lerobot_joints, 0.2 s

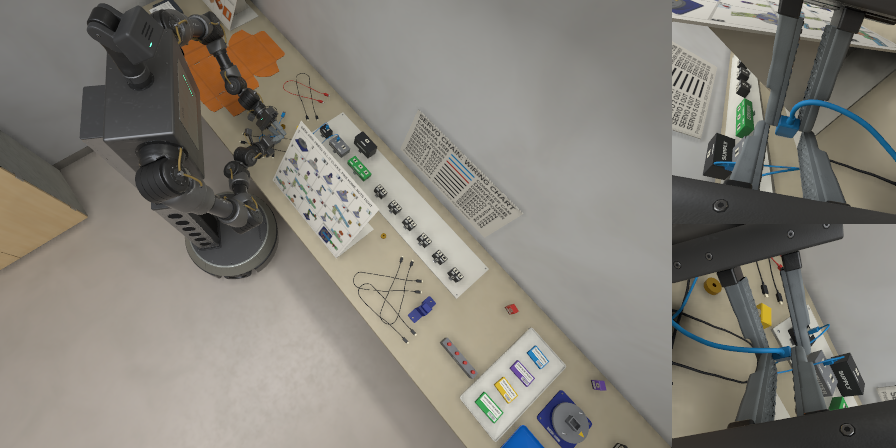R joints 25 5 -103 89 47 -38 -44, 382 148 921, 69 59 -43, 52 0 85, 15. L joints 20 52 -87 102 22 4 -28, 396 171 913, 57 -74 -34, -52 0 -86, 27. Torso joints 930. Base. Camera 405 -735 2284, 11 31 -94, 98 -17 6
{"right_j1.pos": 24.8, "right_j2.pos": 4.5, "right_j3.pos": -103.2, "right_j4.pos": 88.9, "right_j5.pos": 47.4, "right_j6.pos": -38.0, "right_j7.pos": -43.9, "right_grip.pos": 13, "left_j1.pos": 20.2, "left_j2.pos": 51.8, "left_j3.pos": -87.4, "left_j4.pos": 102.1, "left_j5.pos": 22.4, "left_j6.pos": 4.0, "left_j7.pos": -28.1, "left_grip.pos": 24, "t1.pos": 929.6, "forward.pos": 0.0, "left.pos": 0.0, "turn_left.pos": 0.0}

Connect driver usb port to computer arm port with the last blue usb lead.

{"right_j1.pos": 24.0, "right_j2.pos": 5.5, "right_j3.pos": -104.0, "right_j4.pos": 92.1, "right_j5.pos": 50.1, "right_j6.pos": -38.4, "right_j7.pos": -46.5, "right_grip.pos": 0, "left_j1.pos": 19.5, "left_j2.pos": 54.4, "left_j3.pos": -87.5, "left_j4.pos": 104.2, "left_j5.pos": 22.6, "left_j6.pos": 4.4, "left_j7.pos": -28.2, "left_grip.pos": 24, "t1.pos": 929.7, "forward.pos": 0.0, "left.pos": 0.0, "turn_left.pos": 0.0}
